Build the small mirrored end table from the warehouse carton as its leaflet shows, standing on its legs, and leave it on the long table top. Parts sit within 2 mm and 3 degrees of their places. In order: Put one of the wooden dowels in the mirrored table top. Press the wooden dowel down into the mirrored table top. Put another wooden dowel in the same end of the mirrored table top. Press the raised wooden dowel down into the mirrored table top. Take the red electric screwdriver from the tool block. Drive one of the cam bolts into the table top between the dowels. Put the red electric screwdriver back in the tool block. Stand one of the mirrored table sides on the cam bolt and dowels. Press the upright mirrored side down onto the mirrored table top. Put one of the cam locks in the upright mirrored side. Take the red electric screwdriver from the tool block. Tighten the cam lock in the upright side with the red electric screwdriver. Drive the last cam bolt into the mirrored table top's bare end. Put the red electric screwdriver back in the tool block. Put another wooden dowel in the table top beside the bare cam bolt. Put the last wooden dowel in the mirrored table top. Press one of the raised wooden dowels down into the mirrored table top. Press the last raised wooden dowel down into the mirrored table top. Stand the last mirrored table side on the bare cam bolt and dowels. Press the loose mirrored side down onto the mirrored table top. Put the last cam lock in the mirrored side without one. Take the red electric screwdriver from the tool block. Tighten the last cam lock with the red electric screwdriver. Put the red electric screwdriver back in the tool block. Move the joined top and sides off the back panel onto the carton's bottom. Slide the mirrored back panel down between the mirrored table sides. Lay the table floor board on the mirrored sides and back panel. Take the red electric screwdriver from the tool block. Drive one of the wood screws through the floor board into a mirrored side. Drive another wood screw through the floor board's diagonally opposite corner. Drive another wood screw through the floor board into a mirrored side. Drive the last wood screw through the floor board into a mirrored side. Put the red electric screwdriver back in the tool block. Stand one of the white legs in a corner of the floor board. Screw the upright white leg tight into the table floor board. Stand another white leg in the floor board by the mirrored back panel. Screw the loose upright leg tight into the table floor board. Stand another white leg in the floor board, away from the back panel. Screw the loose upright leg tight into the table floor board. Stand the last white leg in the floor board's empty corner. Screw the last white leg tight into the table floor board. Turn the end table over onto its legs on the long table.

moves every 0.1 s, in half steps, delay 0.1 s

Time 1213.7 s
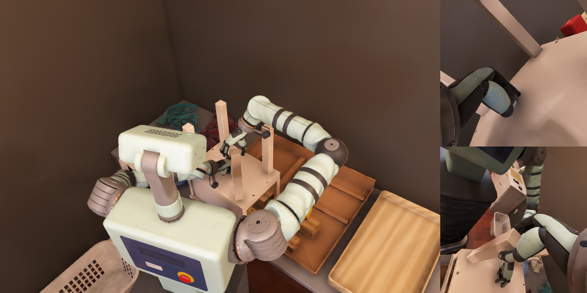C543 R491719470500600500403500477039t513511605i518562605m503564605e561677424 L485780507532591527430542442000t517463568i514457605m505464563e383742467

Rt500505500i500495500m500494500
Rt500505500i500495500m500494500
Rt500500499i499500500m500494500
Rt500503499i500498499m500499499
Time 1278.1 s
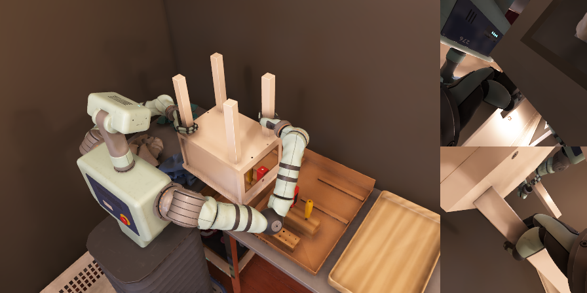C543 R525703512513497599401501513001t516529600i518546599m504538600e516749418 L454716511596499471529500596000t516464599i518455600m504462600e349735555

R494448499e500448504 L496450494e509450500
R494448499496502503500e502446505 L496448496e509448500
R492450498e500450504 L496452496e508448502
R492458498e498458504 L496462496e506454501
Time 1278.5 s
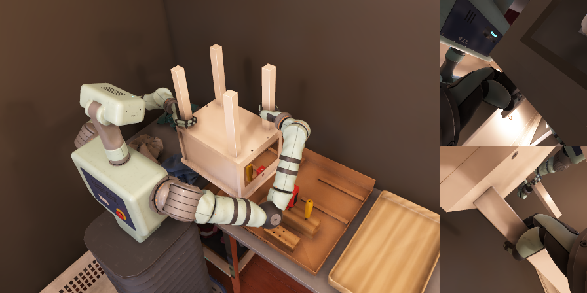C543 R525693512512498599401500512000t516529600i518546599m504538600e515737418 L454706511596499471529500596000t516464599i518455600m504462600e349723554

R493470496e499468502 L496472496e507466499
R493480496e499484502 L496480496
hold
hold
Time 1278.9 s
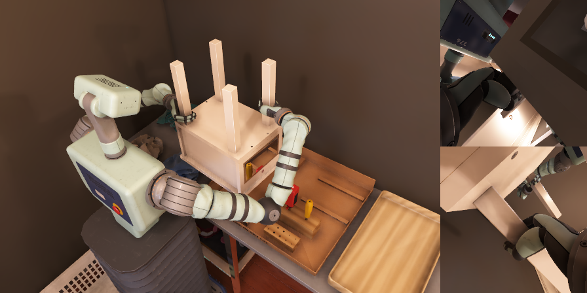C543 R525690512512498599401500512000t516529600i518546599m504538600e514734418 L454703511596499471529500596000t516464599i518455600m504462600e349720553

hold
hold
hold
hold
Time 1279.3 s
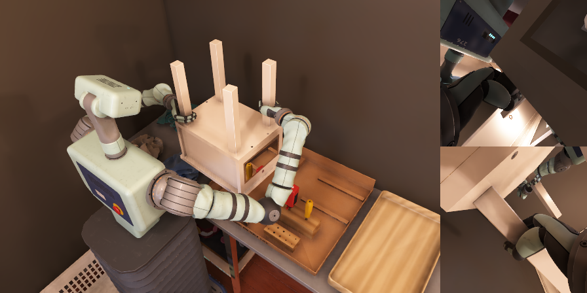C543 R525691512512498599401500512000t516529600i518546599m504538600e514735418 L454703511596499471529500596000t516464599i518455600m504462600e349720553

hold
hold
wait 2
R492488503493504505500 L496482500499502506500
R494492508491504509500 L495476506495502511500
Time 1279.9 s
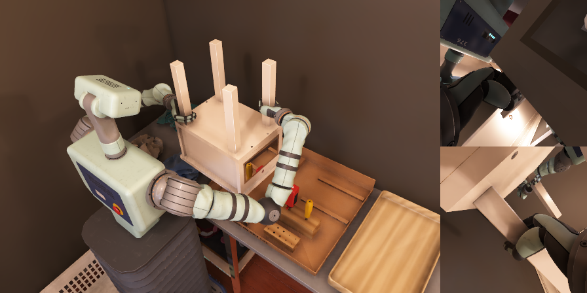C543 R525690512512498599401500512000t516529600i518546599m504538600e514735418 L454703511596499471529500596000t516464599i518455600m504462600e349720553

R494500517488504514500 L493470514492502516500
R495510524485504522500 L493464523488504523500
R495520529482504527500 L493458528486502529500
R495528529483504530500 L495456529487502531500
